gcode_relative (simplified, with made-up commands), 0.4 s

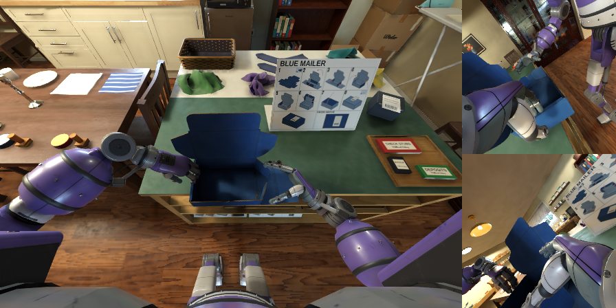R 292 -127 111, -4 100 -8, 96 6 27, 96, tips 15 -12 123, 21 106 124, 4 106 125, -12 107 122. L 310 154 86, 1 -9 -100, -3 100 -9, 29, tips 15 -24 124, 21 -68 124, 4 -69 125, -12 -69 122. Base. Head 0 57. Camera 100 0 578, 54 0 -84, 0 -100 0

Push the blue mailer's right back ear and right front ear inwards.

T1 G91 G1 X4.2 Y-4.0 Z0.0 A-7.2 B-1.2 C6.0 S80.3
T1 M100 (thumb) -0.1 13.4 1.1
T1 M100 (index) 0.0 -12.6 0.7
T1 M100 (middle) 0.6 -13.2 0.2
T1 M100 (ring) 0.1 -13.6 0.0
T2 G91 G1 X1.4 Y-1.8 Z12.5 A1.0 B-0.1 C0.3 S65.7
T2 M100 (thumb) 0.0 18.2 0.0
T2 M100 (index) -0.1 -23.4 -1.5
T2 M100 (middle) 0.0 -21.1 -0.9
T2 M100 (ring) 0.0 -14.7 0.1
